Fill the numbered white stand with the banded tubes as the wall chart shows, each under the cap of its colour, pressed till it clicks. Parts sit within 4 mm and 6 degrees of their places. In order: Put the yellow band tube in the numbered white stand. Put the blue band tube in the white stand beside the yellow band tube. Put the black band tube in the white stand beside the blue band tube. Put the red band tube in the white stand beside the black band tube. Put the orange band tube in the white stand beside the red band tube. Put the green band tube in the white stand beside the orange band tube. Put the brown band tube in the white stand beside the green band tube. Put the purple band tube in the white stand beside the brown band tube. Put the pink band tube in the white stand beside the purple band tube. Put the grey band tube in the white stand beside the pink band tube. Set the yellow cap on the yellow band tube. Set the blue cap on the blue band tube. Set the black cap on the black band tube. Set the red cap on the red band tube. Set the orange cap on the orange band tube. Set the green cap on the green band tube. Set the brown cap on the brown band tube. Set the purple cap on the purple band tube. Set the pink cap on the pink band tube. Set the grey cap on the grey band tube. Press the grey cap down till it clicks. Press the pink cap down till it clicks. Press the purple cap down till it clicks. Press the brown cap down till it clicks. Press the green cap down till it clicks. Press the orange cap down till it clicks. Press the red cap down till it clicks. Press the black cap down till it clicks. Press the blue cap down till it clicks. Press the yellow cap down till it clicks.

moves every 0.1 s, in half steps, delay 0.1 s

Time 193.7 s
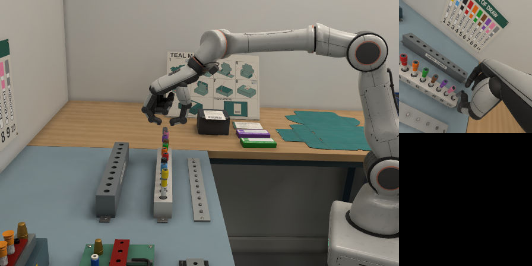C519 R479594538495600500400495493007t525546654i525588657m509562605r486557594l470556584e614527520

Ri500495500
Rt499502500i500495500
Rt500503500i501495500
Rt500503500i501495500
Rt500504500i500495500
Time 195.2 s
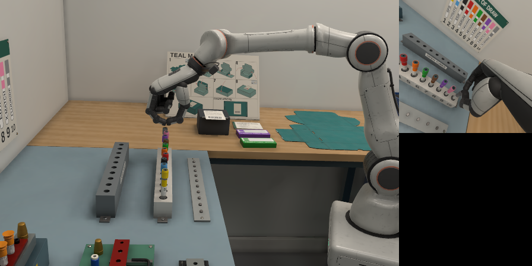C519 R479594538495600500400495493000t524556654i527574657m509562599r486557589l470556580e614527520

R498512501r499501498
R498518501r499501499
R502520499
R504522499t500501499i500499499r500501499
R506530501t502509495i502492495r500501500
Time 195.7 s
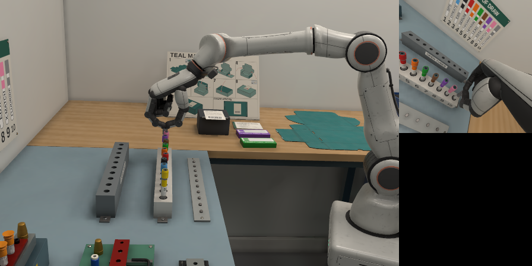C519 R478597538494600500400494493000t524556654i527573656m510562597r486558587l470557578e614528520

R506530501499500498500t503518491i504484490m500500499r500501498l500501499
R503528500t504522489i504479488m500501496r500501497l500501497
Rm500500496r500501496
Rm500500496r500501496l501501497
R503522500i504481489m500500497l500501498
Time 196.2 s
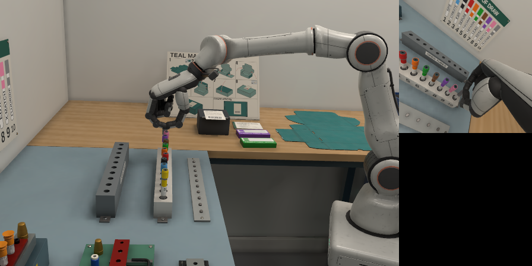C519 R478598538494600499400494493000t524557652i527572654m510563593r486559583l469558575e614527520

R501506502t503516493i503487493m499500501r500499501l501500501
R500486500t500499502i499502503m499499514r500497512l501497511
R501476492t500502502r500498512
R506472481t501502500i500498500l500499506
R510484466t502512494i502488493m500501499r500501499l500501498
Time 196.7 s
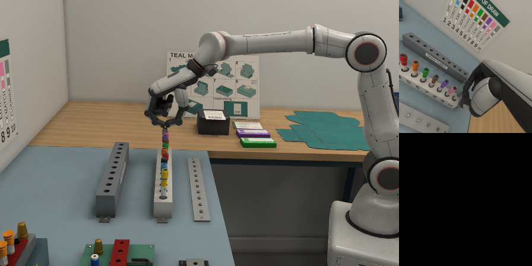C519 R478595537495600499400495493000t524557655i526575657m509561604r486557593l470555584e614528520

R511498457t504520488i505479487m500500495r500500496l501500496
R508508467t504523486i505478485r500500496l501501496
R504512485m500500495r500500496l501501496
R502518496m500500496r500500496l501501497
R500522500t504521488i504482488m500500496r500501496l500501497
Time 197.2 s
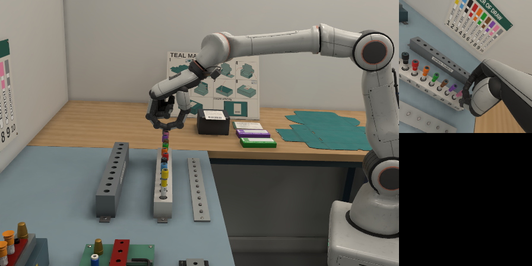C519 R480596529495600500400495493000t524558654i527572655m509561598r486557588l470557579e617526518

R498522501t503516491i503486491m500500496r500501496l500501497
R500530503t504522487i504481487m500500496r499501496l500501497
R501530502m500500496r499501496l500501497
Rm500501496r500501496l500501497
Rr500502497l500501498
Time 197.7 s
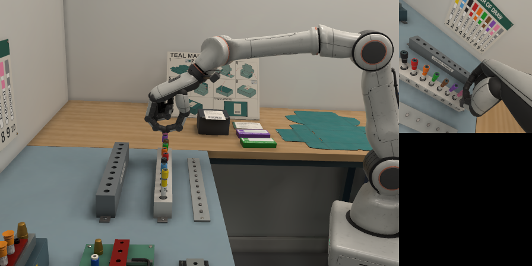C519 R479598530494600500400494493000t524558653i527572654m509562591r486559581l469559574e616527518

Rt504523488i504480488m500502498
R503524500t504522488
R501508502t503516492i502487492m500500503r500499502l501499502
R500488500t501499502i500502503m499498517r500497514l501496512
R500478493t501501500i499499501m499498515
R503474483t502511494i500489494m500500506r500500506l501499505
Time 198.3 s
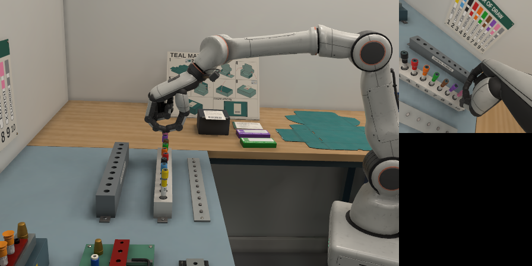C519 R479597530495600499400495493000t524558654i528573656m509562595r486558584l470557576e616527518

R505484466t504520488i504480487m500500496r500501496l501501497
R506496457t504523487i505478485r500500496
R505508466m500500495r500500496l501501497
R504514485m500500496r500501496l500501497
R503518498m500500496r500501496l500501497
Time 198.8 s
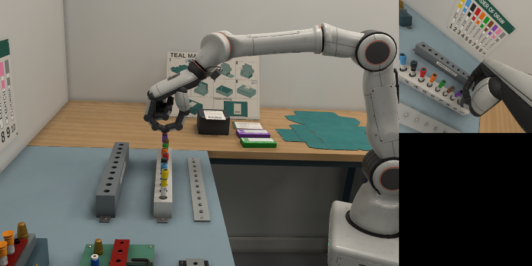C519 R479595522495600500400495493000t523559653i527572656m509561598r486557588l470557579e617526516

R503520500t504518490i504483489m500500496r499501496l500501497
R504522502t503513493i503488492m500500496r499501496l500501497
R504528502t503514493i503487492m500500496r499501496l500501497
R504528502t505521488i505480487m500501496r500501496l500501497
R504528502r500502498
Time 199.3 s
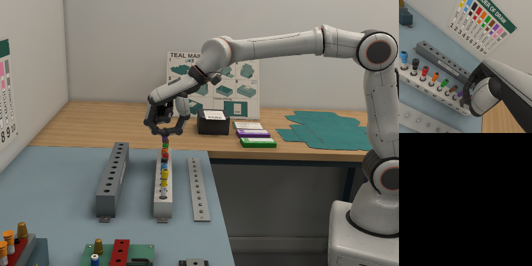C519 R479598521494600499400494493000t523559652i527573655m509562591r486559581l469559574e618526516

Rm500502498
Ri504480488r499502499
R504522502t504521490m500501500r499501500
R502506503t504515494i503486493m500500503r500499502l501499502
R501486502t501497503i499501503m500498517r500496515l501496513
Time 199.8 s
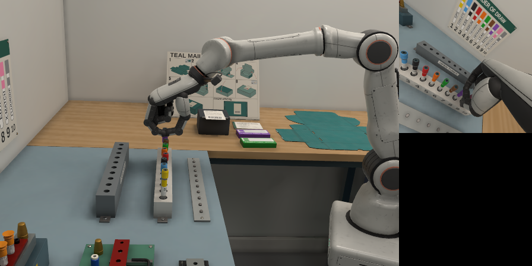C519 R479598521494600499400494493000t524559652i527573654m509564588r485561579l469560572e618526516

R503478493t501501502
R504474482t501502499i500497498r500499509l501498508
R508484470t503513493i503487492m499501499r500501499l501500499
R509496461t504521488i505479486m500500495r500500496l501501496
R508508467t504522487i504478485r500500496
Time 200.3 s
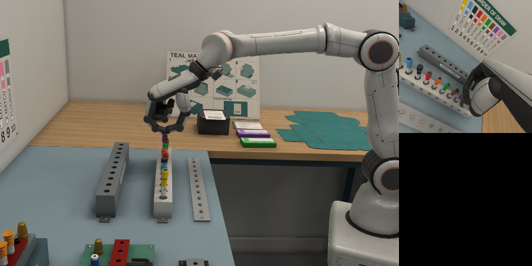C519 R480594516495600499400495493000t524558653i529573656m509562603r486557592l470556583e618526515

R506514484m500500496r500500496l501501496
R502518496t504517491i503483489m500500496r500501496l501501497
R500520500t504512493i503488492m500500496r500501496l501501497
R498524501t503507496i502492495m500500496r500501496l500501497
R501530502t503509496i502491495m500500496r500501496l500501497
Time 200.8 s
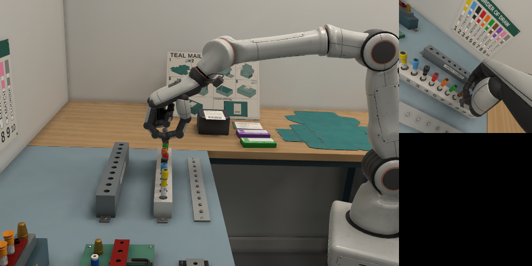C519 R480597513495600499400495493000t523558652i527572655m509562596r486558585l470557577e619525514

Rt504517491i504484490m500500496r500501496l500501497
R504526502t504521490i504481488m500500496r500501496l500501497
Rm500501497r499501497
Rm500502498r499502498l500501498
Ri504480488
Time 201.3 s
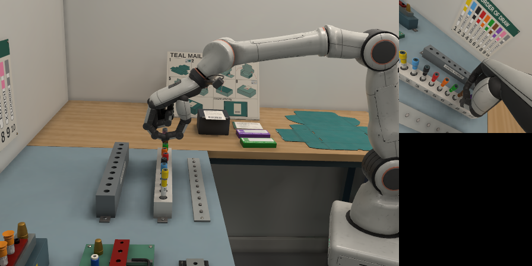C519 R480598513494600499400494493000t523559651i527573654m509563590r486559580l469559573e619525514

R503530500t505521490r500502499
R503534500
R504536502r500501500
hold
hold
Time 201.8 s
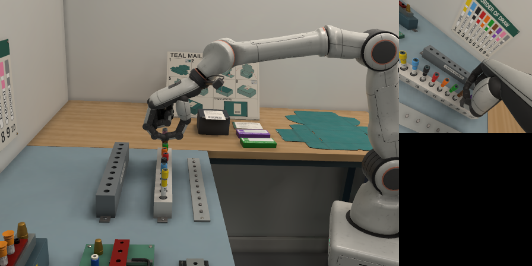C519 R480598513493600499400493493000t523559651i528572654m509564589r486561579l469560572e619525514

R504510502
R503486500t502498502i500497500m499498516r500496514l501496513
R501476494t503507497i501491496m499498513r500496511l501496510
R503472483t504517491i503483489m500500505r500499504l501499504
R507484468t505521488i505480486m500500495r500500496l501501496
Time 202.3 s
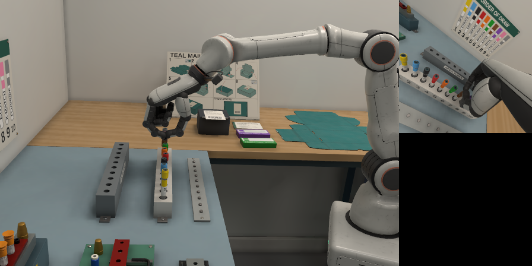C519 R480595512495600499400495493000t523558653i527573655m509561601r486557590l469556582e619526514

R508498460r500501496
R507508468t505521489i504480487m500500496r500501496l501501497
R504514485m500500496r500501496l500501497
R502520496t504518490i504482488m500500496r500501496l500501497
R500524500t503514492i503486491m500500496r499501496l500501497
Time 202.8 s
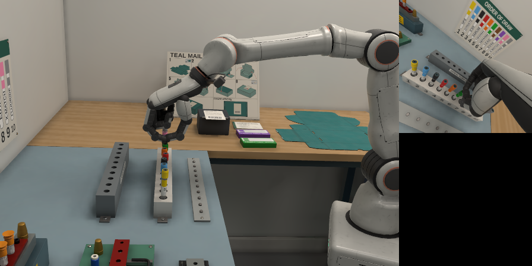C519 R481596504495600500400495493000t523559653i527572655m509562593r486559583l470558575e620525513

R501528502t503509495i502491494m500501496r499501496l500501497
R504536502t504517491i504484490m500501496l500501497
R505536504t505520490i504481488m500502498r500502498l500501498
Rl500501500
Rr500502500
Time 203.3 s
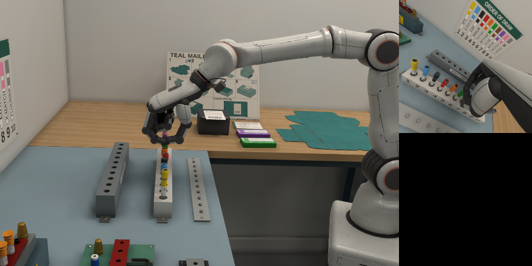C519 R481598504493600499400493493000t523558651i527572653m509563588r486560578l469560571e620525513

R504536502
R504534502t505520491m500500501
R504516502t504517493i503484492m500500503r500499502l501499502
R502492503t502498502i499502503m500497512r500497512l501496508
R500478497t501500503m500498517r500496515l502496512
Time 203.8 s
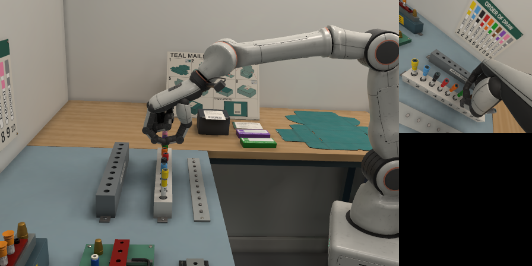C519 R481598504494600499400494493000t523558652i527572654m509563590r486560580l469559573e620525513

R502472489t501501503
R505480472t501499501i500499500m499501506
R507494458t502509495i502489494m499501498r500500498l500500499
R505504462t504518489i504480488m500499495r500500496l500500496
R503510480t505522487i505478485m500500495r500500496l501500496
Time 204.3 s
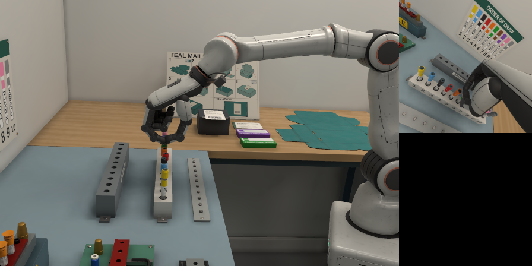C519 R481594497495600499400495493000t524558654i527573656m509562603r486557592l470556583e620525511

R504518495t505520488i505480486m500500495r500500496l501501496
R503524500t504516491i504485490m500500495r500500496l501501497
R504528502t503511494i503489493m500500496r500501496l501501497
R505534504t502508496i502492495m500500496r500501496l500501497
R505538504t504517491i504484490m500500496r500501496l500501497
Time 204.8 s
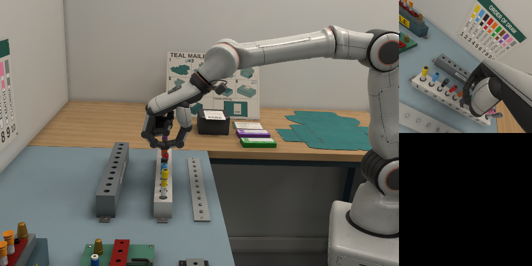C519 R481598495494600499400494493000t524558652i527572654m509561595r486557586l470557577e620525511

Rt504520490i504481489m500500496r499501496l500501497
Rt504520491m500501496r499501496l500501497
Rt501494504i499504504m500501501r500501500l500500501
Rt500498504i499502504m499500515r500499512l501497511
Ri499501504
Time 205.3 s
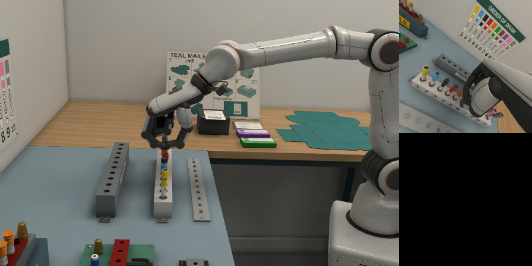C519 R481598495493600499400493493000t524557651i527573653m509562592r486558582l469558575e620525511

R504526502t501494504i498510504m500500506r500499505l500499504
R502504503i498512504m500501503r500500502l500500502
R501482502t501499504i499501504
R501474494t500502502i499499503r500500502
R503474480t500505500i501495500
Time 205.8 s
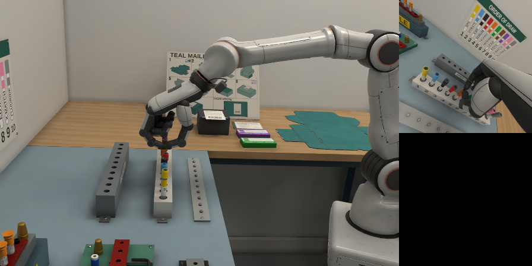C519 R481596495495600499400495493000t524554655i526579658m509562605r486557593l470555584e620525511

R509486464t500502499i500497498
R510500459t501510495i502489494m500500497r500501497l500500498
R507510473t503518489i504481488m500499495r500500496l501500496
R503516488t504522487i505479486r500500496l501501496
R500520497m500500495r500500496l501501496
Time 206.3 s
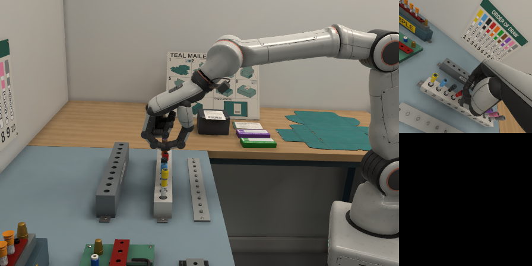C519 R483595487495600500400495493000t524560653i527574656m509561602r486557590l470556582e621525509

R498524501t503518490i504483489m500500495r500500496l501501496
R501528502t502515492i503485491m500500496r500501496
R504536502t503520489i504480488m500500496r500501496l500501497
R505538504t504520489m500500496r500501496l500501497
Rm500500496r499501496l500501497
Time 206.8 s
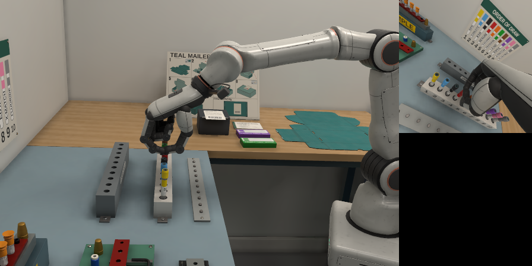C519 R482598487493600499400493493000t524560652i527574654m509561595r486558584l470557576e620525509

Rm500501496r499501497l500501497
Rr499502498
Rm500502498r500502498l500501499
hold
R502520503t503517492i503483491m500501501r500501501l500500501
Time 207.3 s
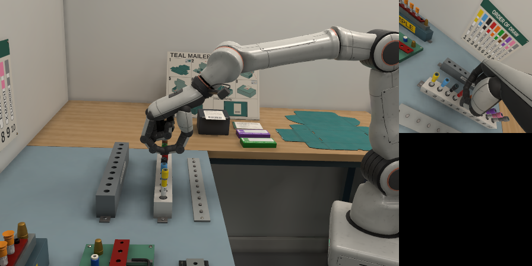C519 R482598487493600498400493493000t525560651i527574654m509563590r486560580l469559572e620525509

R502494503t501503500i500497500m500499511r500498506l501497506
R502480499t500499503i499500503m499498516r500497514l501496512
R502472489t500497502i499501501
R504478475t502508496i502490495m500500503r500500504l501500503
R506492461t503518490i504481488m500500496r500500496l501501497
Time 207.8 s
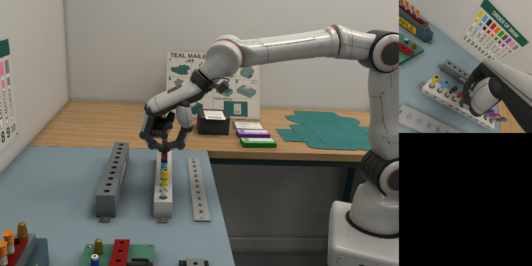C519 R482594485495600499400495493000t524557654i526576657m509561604r486557593l470555584e620525509

R504506465t504523487i505477485r500500496
R502512479m500500495r500500496l501501496
R503518493t504521488m500500495r500500496l501501497
R504522499t503516491i504483489m500500496r500501496l501501497
R506526501t503512493i503488492m500500496r500501496l500501497
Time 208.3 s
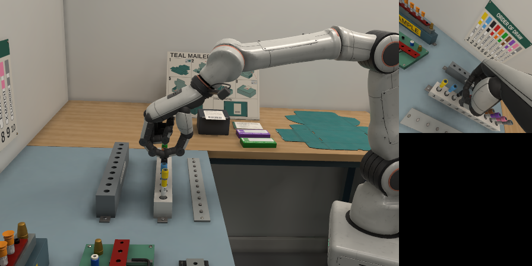C519 R483597479495600500400495493000t524559653i527573656m509561597r486558586l470557578e619526508

R506534501t502507496i502492495m500500496r499501496l500501497
R504538502t503516491i504485490m500500496r499501496l500501497
Rt504520489i505481488m500501496r499501496l500501497
R505534504t504520490i504480489
Rt504520491m500502498r500502498l500501498
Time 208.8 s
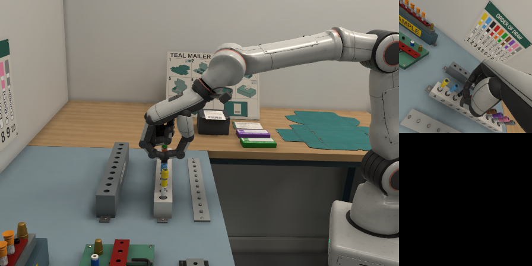C519 R483598478494600499400493493000t524559651i527573653m509562590r486559580l469559573e620525508

Rt500498504i499501504m500500516r500498514l501497512
hold
R504528505t500492503i498509503
R502506503t500493503i498509503
R501484502t500498503i499500503
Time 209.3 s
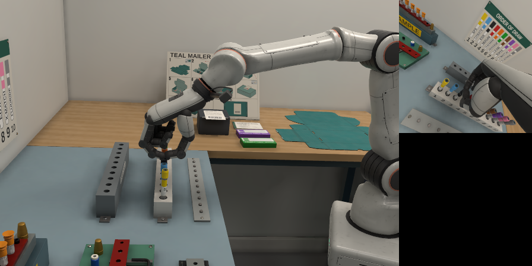C519 R483598479494600498400494493000t524557651i527576653m509562606r486557594l470556584e620525508

R501474494t500502502i499499503
R503474483t500505501i500496501
R505486466t500504501i500497500
R504498458t501504498i501494497m499500499r500500499l500500499
R503508470t502513492i503485491m500500495r500500496l500500496
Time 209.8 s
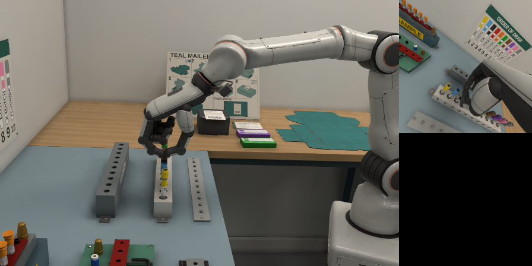C519 R483594473495600499400495493000t524558655i526576658m509562606r486557594l470556585e619526507

R503514488t504522487i505478486m500499495r500500496l501500496
R503520498t504522487i505478485m500500495r500500496l501501496
R504524499t503517490i504483489m500500495r500500496l501501496
R504528502t503512493i503488492m500500496r500501496
R505538504500500500500t504520488i505480487m500500496r500501496l500501497
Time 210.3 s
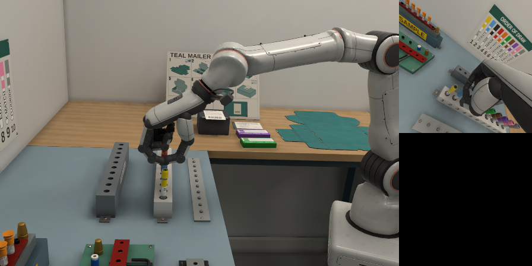C519 R483598470495600499400495493000t524559652i527573655m509562598r486557587l470557578e618526506

R505538504m500500496r500501496l500501497
Rm500500496r500501496l500501497
Ri504480489m500500496r500501496l500501497
Rt504521490m500501496r500501497l500501497
R505528504t504520491m500501498
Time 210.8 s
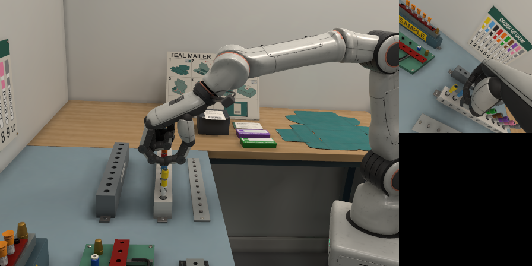C519 R483598470493600498401493493000t524559651i527573654m509562591r486558581l469559573e619526506

R502506503t502513495i502487494m500500503r500500502l501499502
R501484502t500497503i499500503m499499516r500498514l501496512
R503474493t500500502l501497512
R504472482t501503499i499496498m500500508r499500508l500499507
R508486467t503514493i503486491m500501498r499501498l500501498
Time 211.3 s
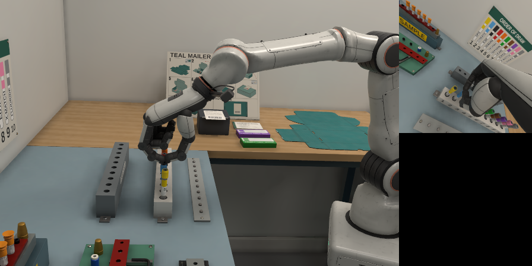C519 R484595469495600499400495493000t524557654i526575657m509561604r486557593l470555584e619526506

R508500460t504522487i505478485m500500495r500500496l501501496
R508508470t504522487i505478485m500500495r500500496l501501496
R505514486m500500496r500500496l501501497
R500520497m500500496r500501496l501501497
R498524501t503517491i504483489m500500496r500501496l500501497
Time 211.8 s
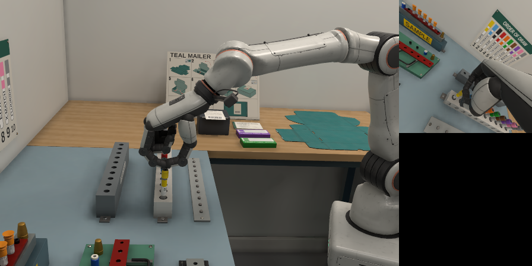C519 R485596462495600500400495493000t524559653i527573656m509562598r486557587l470557579e618526504

R500530503t502512493i503488492m500500496r500501496l500501497
R504538505t503514492i503486491m500500496r500501496l500501497
R505538504t504520489i505480487m500500496r500501496l500501497
Ri504480489m500501496r500501496l500501497
Rr499502498
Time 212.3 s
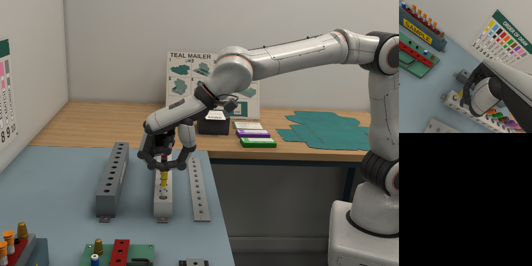C519 R484598461493600499400493493000t524559651i527573654m509562591r486559581l469559574e618526504

Rt504521490m500502498r499502499
Rr499502499
hold
R504532505
R502512503t503515494i503485493m500500503r500499502l501499502
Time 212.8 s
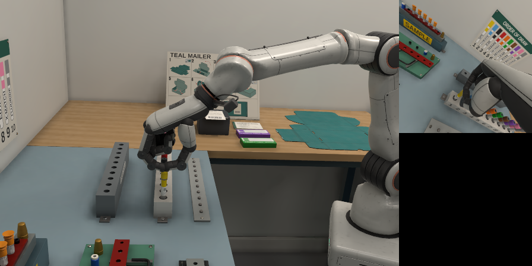C519 R484598461493600498400493493000t524559651i527573654m509564589r485561579l469559572e618526504

R502486503t501504500i500497499m500499505r500499505l502497507
R502460503t500490503i498511502m499498513r500497512l501498506
R504438502t500483503i497518501m499499508r500498507l501498509
R516422501t500480502i497521501r500500503
R527414503t498480503i497519503m500500503r500500503l501498504
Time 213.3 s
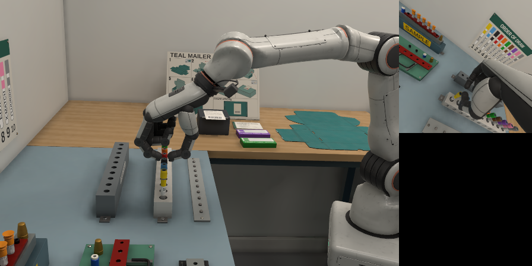C519 R485589462495600499400495493007t524546655i525588656m509562600r486558590l470556582e618526504

R534410503t495483511i497517512m500500503l500500502
R534416503t497485517i498512519m500499505r500500503l500500501
R528432502t502484517i499516516r500500502
R521452502t502483510i500512507
R511476502t501484504i500517502
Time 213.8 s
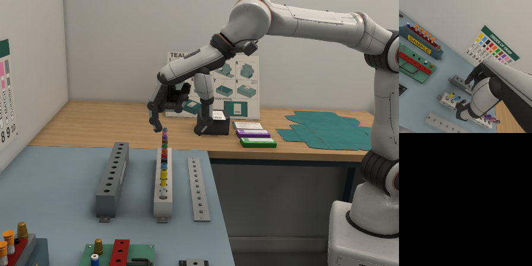C519 R492568462494600499400494493050t522517675i521616677m509561605r486557593l470555585e624525505

Rt501483501i500518501
Rt502482500i500519500
Rt499482499i501512500
Rt498487498i501511498
R503498500
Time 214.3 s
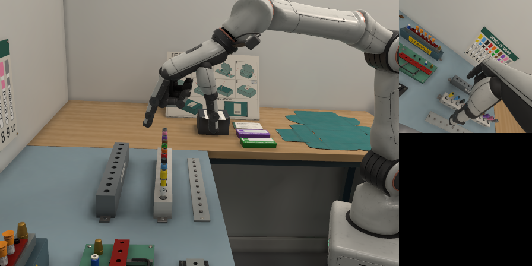C519 R493566462495600499400495493093t522488676i522643678m509561605r486557594l470555585e624525505

Ri500504499
hold
hold
hold
hold
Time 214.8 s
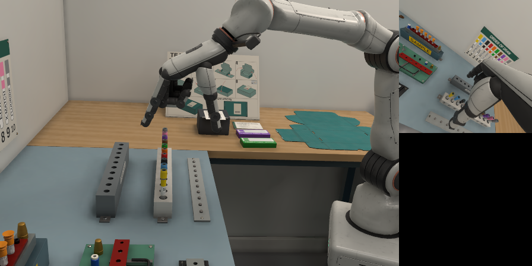C519 R493566462495600499400495493098t522484675i522647677m509561605r486557594l470555585e624525505

hold
hold
hold
hold
hold
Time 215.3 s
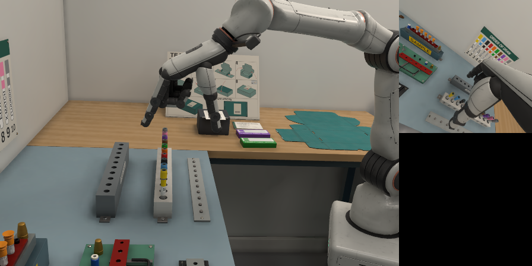C519 R493566462495600499400495493098t522484675i522647677m509561605r486557594l470555585e624525505

done
